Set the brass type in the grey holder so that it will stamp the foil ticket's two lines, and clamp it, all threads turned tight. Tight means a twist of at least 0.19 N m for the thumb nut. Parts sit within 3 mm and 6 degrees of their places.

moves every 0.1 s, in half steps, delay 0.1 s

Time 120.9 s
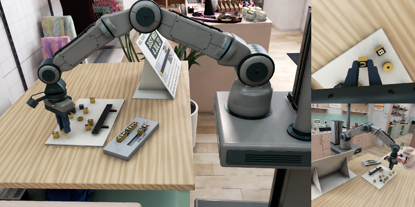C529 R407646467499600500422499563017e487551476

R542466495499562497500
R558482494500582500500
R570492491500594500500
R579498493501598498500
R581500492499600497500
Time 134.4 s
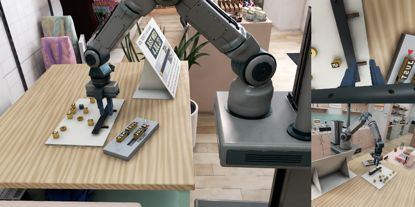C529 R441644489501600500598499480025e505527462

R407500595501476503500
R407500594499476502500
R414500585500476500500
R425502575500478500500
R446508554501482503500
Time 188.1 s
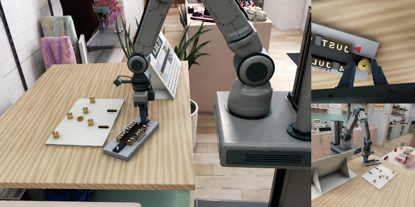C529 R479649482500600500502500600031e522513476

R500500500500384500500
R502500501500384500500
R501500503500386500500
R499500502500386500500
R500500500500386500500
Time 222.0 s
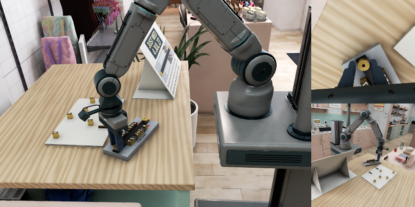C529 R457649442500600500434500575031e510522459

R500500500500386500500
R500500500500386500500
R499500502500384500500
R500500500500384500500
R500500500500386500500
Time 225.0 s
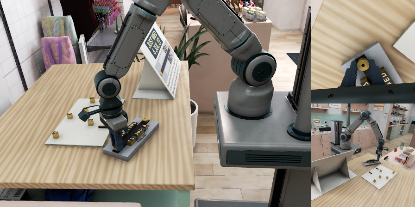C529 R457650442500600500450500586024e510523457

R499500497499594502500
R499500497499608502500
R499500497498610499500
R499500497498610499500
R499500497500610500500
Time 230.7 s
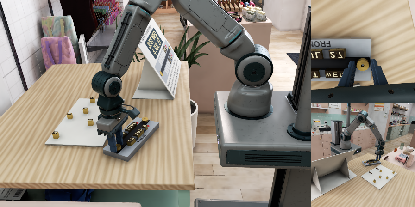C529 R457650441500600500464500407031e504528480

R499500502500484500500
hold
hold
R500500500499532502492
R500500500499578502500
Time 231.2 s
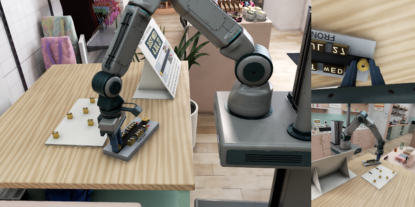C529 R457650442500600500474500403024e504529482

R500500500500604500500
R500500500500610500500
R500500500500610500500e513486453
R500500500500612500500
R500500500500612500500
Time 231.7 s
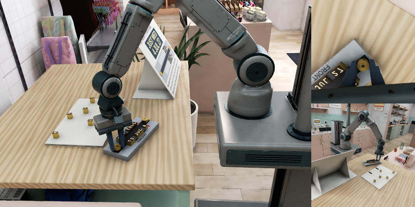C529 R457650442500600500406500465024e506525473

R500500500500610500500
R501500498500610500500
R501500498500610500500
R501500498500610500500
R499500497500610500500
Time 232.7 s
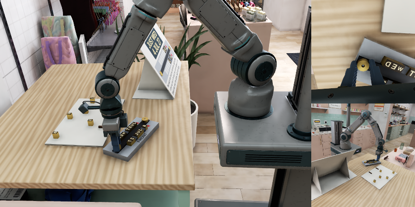C529 R457650442500600500513500599024e511523452

R500500496500610500500
R500500496498610499500
R500500496498610499500
R500500496500610500500
R500500496500610500500e511512452
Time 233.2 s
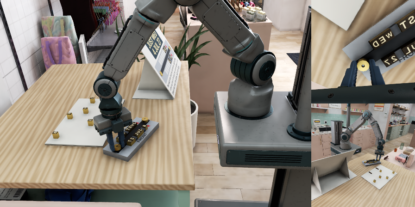C529 R457650442500600500591500541024e514524442

R500500496498610499500
R500500496498610499500
R500500496498610499500
R500500496498608499500
R498500495498576499500
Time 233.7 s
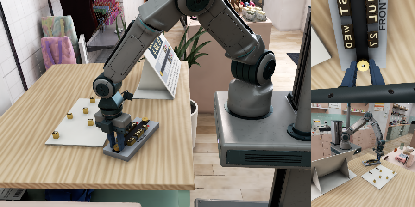C529 R457650442500600500582500443024e517527431

R498500495498534499500
hold
hold
R500500500500500500500
hold
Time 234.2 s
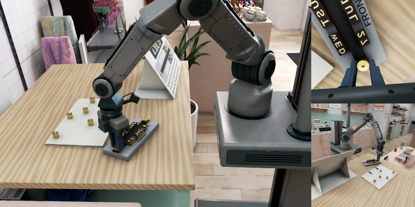C529 R457650442500600500565501424024e517529427

hold
hold
hold
R500500500500500500500
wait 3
R500500500500500500510
R500500500500500500507
hold
hold
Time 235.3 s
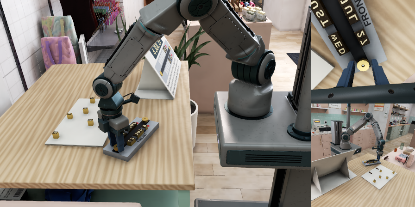C529 R457650442500600500565501424031e517529427

R500500500500480500500
R499498497500436500500
R500496496500400500500
R501496498500386500500
R500498500500384500500
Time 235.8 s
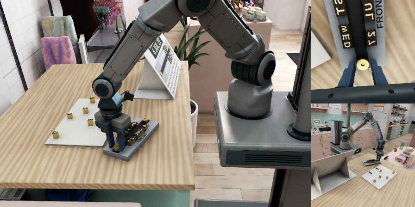C529 R457650442500600500590500457031e517527431

R500498500500384500500
R500500500500386500500
R500500500500386500500
R499500502500386500500
R499498502500384500500
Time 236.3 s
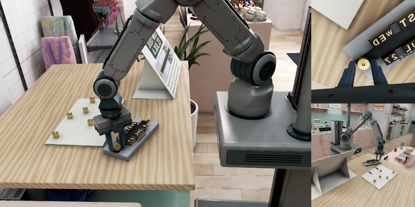C529 R457650441500600500581500558031e514524442

R500498500500384500500
R500500500500386500500
R501500503500386500500
R501500503500386500500
R502500501500386500500
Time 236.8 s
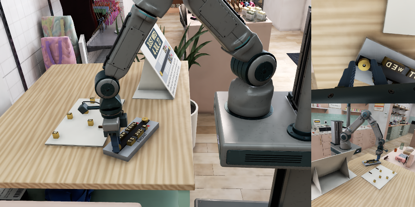C529 R457650442500600500488500599031e511523453

R500500500500384500500
R500500500500384500500
R499500502500386500500
R500500500500386500500
R500500500500386500500
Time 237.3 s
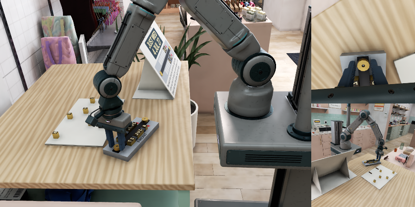C529 R457650442500600500407500538031e509523464

R500500500500386500500
R501500503500384500500
R501502503500384500500
R500504500500386500500
R500504500500396500500
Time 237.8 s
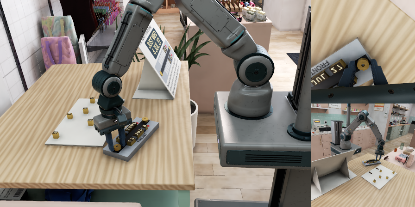C529 R457650442500600500422500437031e506526476

R500502500500418500500
R500500500500446500487
R500500500500474500500
hold
hold
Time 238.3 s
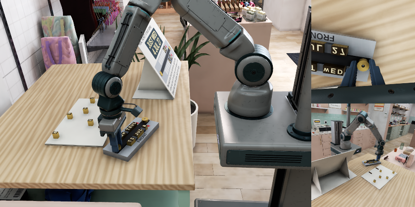C529 R457650442500600500476500403024e504529482

R500500500500518500492
R500500500500560500500
R500500500500594500500
R500500500500608500500
R500500500500610500500
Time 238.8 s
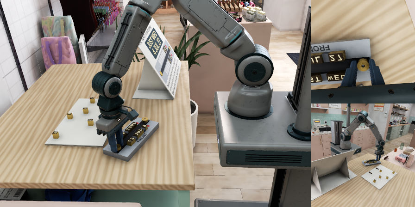C529 R457650442500600500442500419024e505527478

R500500500500610500500
R500500500500610500500e513488453
R500500500500610500500
R501500498500612500500
R501500498500612500500
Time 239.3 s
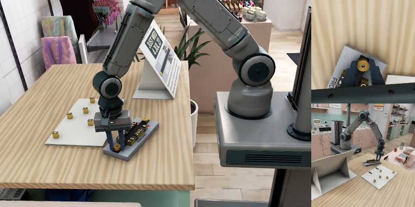C529 R457650442500600500400500507024e508524467

R501500498500610500500
R501500498500610500500
R499500497500610500500
R499500497500610500500
R499500497500610500500
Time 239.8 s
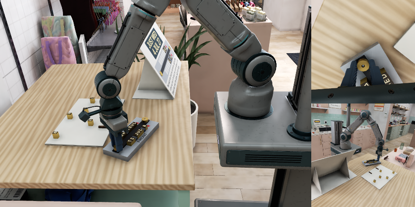C529 R457650442500600500455500589024e510523457

R499500497500610500500
R499500497498610499500
R499500497498610499500
R500500496498610499500
R500500496498610499500
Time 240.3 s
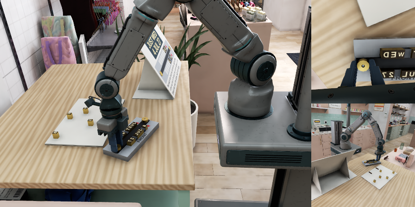C529 R457650442500600500553500585024e513523447

R500500496498610499500
R500500496500610500500
R500500496500610500500
R500500496498610499500
R500500496498610499500
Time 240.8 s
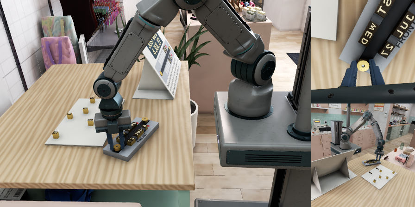C529 R457650442500600501600500499024e515526436

R500500496498610499500
R500500496498592499500e508518460
R498500495498550499500
R498500495498516499500
hold
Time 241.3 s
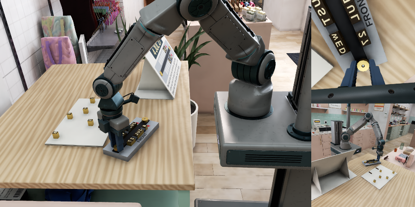C529 R457650442500600501567501425024e517529426

hold
R500500500500500500500
hold
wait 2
R500500500500500500500
hold
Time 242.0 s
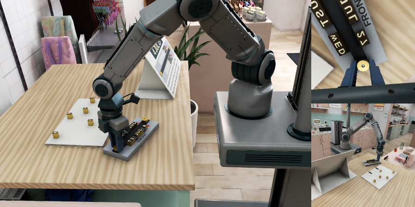C529 R457650442500600501565501424024e517529426

hold
hold
R500500500500500500510
R500500500500500500507
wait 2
R500500500500492500500
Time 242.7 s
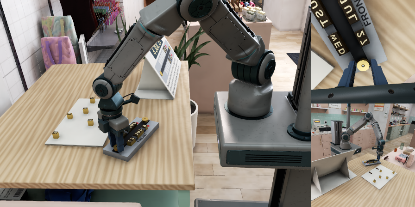C529 R457650442500600501565501424031e517529426

R501498498498454499500
R500496496498410499500
R499496497500388500500
R501498498500384500500
R500500500499386502500
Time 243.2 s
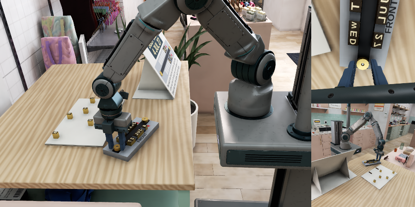C529 R457650441500600500598500479031e516527432

R499498502499386502500
R499498502500386500500
R500500500500384500500
R500500500500384500500
R502500501500386500500
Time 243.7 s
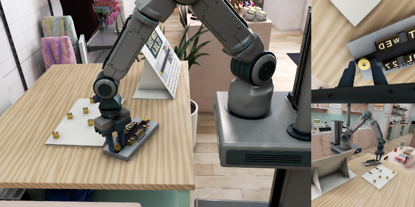C529 R457650441500600500565500576031e513524444

R500500500499386502500
R499500502499386502500
R499498502500386500500
R502500501502384501500
R500500500500384500500
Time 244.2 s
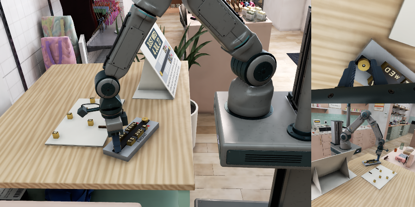C529 R457650442500600500466500594031e511523455

R500500500500386500500
R499500502500386500500
R502500501500386500500
R502500501500386500500
R499500502500384500500
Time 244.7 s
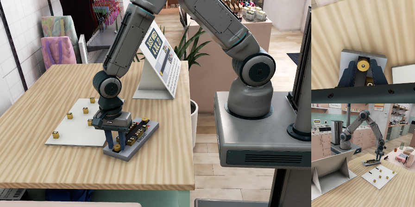C529 R457650441500600500401500515031e508523465

R499500502500384500500
R500500500500386500500
R500502500500386500500
R500504500500388500500
R499504502500408500500
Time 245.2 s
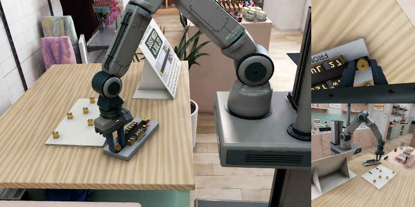C529 R457650441500600500439500421031e505526476

R500502500500434500487
R502500501500464500500
hold
hold
R500500500500506500493
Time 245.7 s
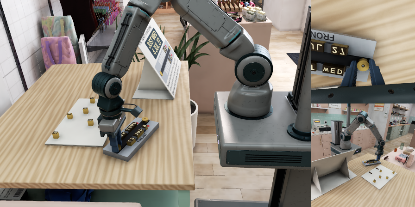C529 R457651442500600500476500403024e504529482

R500500500500542500500
R500500500499586502500
R501500498499610502500
R501500498500614500500e513484453
R501500498498614499500
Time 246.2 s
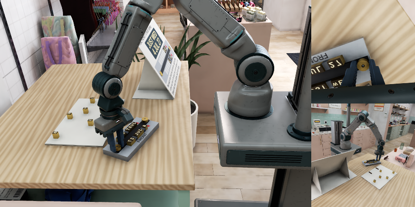C529 R457651442500600500423500436024e505527476

R501500498500614500500
R501500498500614500500
R499500497500614500500
R499500497500614500500
R499500497500614500500
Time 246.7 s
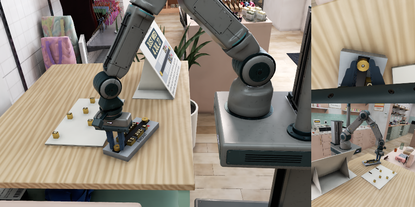C529 R457651442500600500406500535024e508524465

R499500497500614500500
R499500497500612500500
R499500497500612500500
R499500497500610500500
R499500497500586500500
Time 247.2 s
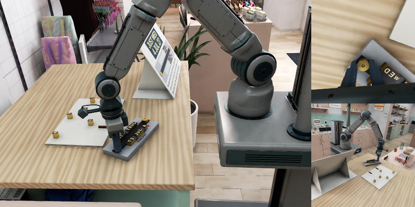C529 R457651442500600500484500599024e510523455

R499500497500556500500
R499500497500542500500
R499500497500538500500
R499500497500536500500
R499500497500538500500
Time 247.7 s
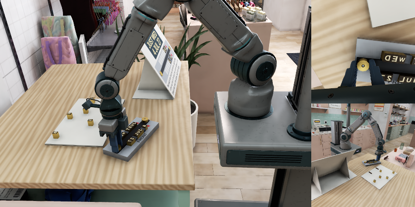C529 R457651442500600500533500594024e512523449

R499500497500542500500
R499500497500548500500
R499500497500552500500
R499500497500554500500e506504474
R499500497500554500500
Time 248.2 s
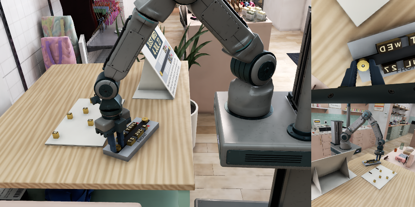C529 R457651442500600500570500571024e513524445

R500500496500552500500
R500500496498552499500
R500500496498554499500
R500500500500498500500
hold
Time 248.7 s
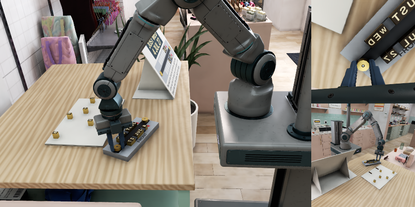C529 R457651442500600500595500533024e514525439

hold
R500500500500498500504
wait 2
R500500500500508500500
R500500500500520500500
R500500500500530500500
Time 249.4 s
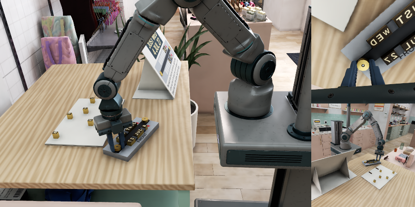C529 R457651442500600500592500540024e514525440

R500500500500534500500
R500500500500534500500
R500500500500534500500
R499500502500526500500
hold
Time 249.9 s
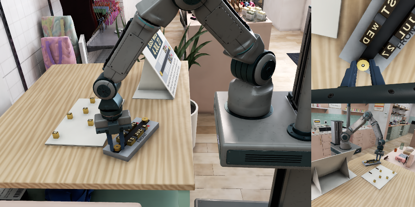C529 R457651442500600500599500513024e515525437

hold
R500500500500502500510
hold
hold
hold
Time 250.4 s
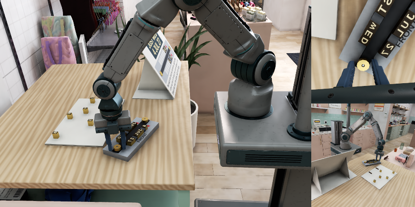C529 R457651442500600500600500509034e515526437

hold
R500492500
R502480501
R499468506500496500500
R498462514500490500486
R493468539500476500500
R487480565500460500500
